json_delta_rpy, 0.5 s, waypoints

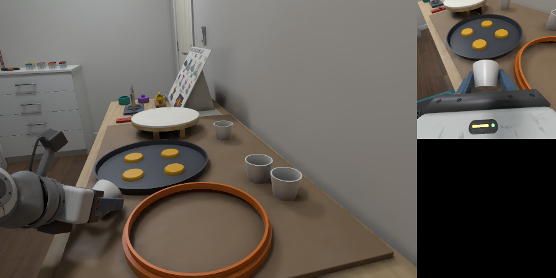R 564 -73 36, 22 81 -55, 97 -26 0, 56. Camera 787 -482 316, -5 93 -36, 100 4 -3

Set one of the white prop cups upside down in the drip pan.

{"arm": {"position": {"x": 0.3, "y": 1.0, "z": 13.1}, "rotation": {"roll": -2.2, "pitch": 0.8, "yaw": 2.6}, "grip": 0.48}}
